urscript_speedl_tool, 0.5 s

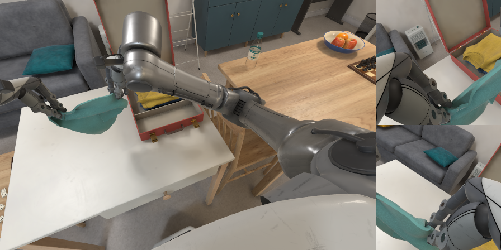R -210 383 402, -21 97 -15, -59 0 81, 0, tips 18 45 134, 27 60 137, 6 48 133, -11 51 132. L -362 386 334, 25 97 5, 21 0 -98, 0, tips 17 -40 135, 27 -55 136, 6 -58 135, -11 -52 132. Base. Head -24 53. Camera 682, 0 80 60, 100 0 0

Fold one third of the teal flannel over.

speedl(in_tool([0.003, 0.005, 0.012, -0.01, 0.11, 0.00]), a=5) # right
rq_move(254) # right
set_thumb([0.000, 0.000, 0.000]) # right
set_index([0.000, 0.000, 0.000]) # right
set_middle([0.000, 0.000, 0.000]) # right
set_ring([0.000, 0.000, 0.000]) # right
speedl(in_tool([0.000, -0.003, -0.016, 0.01, 0.02, 0.00]), a=5) # left
rq_move(255) # left
set_thumb([0.000, 0.000, 0.000]) # left
set_index([0.000, 0.000, 0.000]) # left
set_middle([0.000, 0.000, 0.000]) # left
set_ring([0.000, 0.000, 0.000]) # left
set_base([0.000, 0.000, 0.000])
set_head([0.00, 0.00])
